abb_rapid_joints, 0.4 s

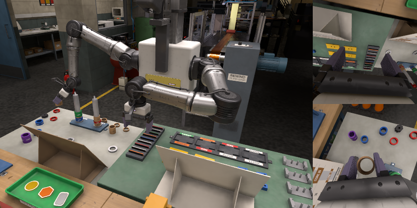R joints -6 118 -69 118 -8 -42 -18, 208 -702 253, 37 -60 -71, -86 -52 0, 44. L joints 87 25 -83 111 89 -96 86, 446 44 388, 0 0 -100, 0 -100 0, 94. Torso joints 466. Base. Camera 1111 426 865, -82 -37 -44, -42 91 2
T_ROB_R: MoveAbsJ [-5.7,117.9,-68.7,118.5,-7.9,-41.7,-18.1], vmax, fine, tool0;
T_ROB_R: g_MoveTo 44.3;
T_ROB_L: MoveAbsJ [86.7,25.1,-83.3,111.2,89.0,-95.9,85.9], vmax, fine, tool0;
T_ROB_L: g_MoveTo 94.0;
Set_torso [466.3];
Set_base [0.0,0.0,0.0];

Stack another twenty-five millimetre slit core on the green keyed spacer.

T_ROB_R: MoveAbsJ [-13.6,124.1,-60.9,117.3,28.2,-43.0,-17.5], vmax, fine, tool0;
T_ROB_R: g_MoveTo 34.2;
Set_base [0.1,0.0,0.0];
